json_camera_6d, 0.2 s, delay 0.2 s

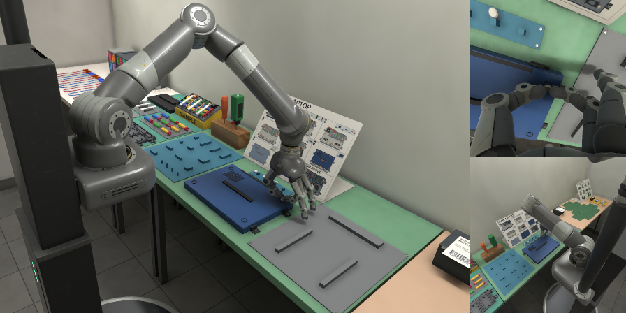R 161 139 1244, -5 88 48, 81 31 -49, 6, tips 0 -16 158, 30 95 176, 0 13 160, -30 94 176. Base. Camera 737, 5 -88 -47
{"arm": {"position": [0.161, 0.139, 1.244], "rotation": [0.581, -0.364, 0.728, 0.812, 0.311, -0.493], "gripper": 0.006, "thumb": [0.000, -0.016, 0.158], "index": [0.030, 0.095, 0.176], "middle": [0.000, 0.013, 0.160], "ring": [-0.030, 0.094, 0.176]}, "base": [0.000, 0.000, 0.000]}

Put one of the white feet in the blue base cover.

{"arm": {"position": [0.160, 0.146, 1.247], "rotation": [0.574, -0.359, 0.737, 0.817, 0.309, -0.486], "gripper": 0.000, "thumb": [0.000, -0.012, 0.155], "index": [0.030, 0.094, 0.176], "middle": [0.000, 0.006, 0.157], "ring": [-0.030, 0.095, 0.176]}, "base": [0.000, 0.000, 0.000]}
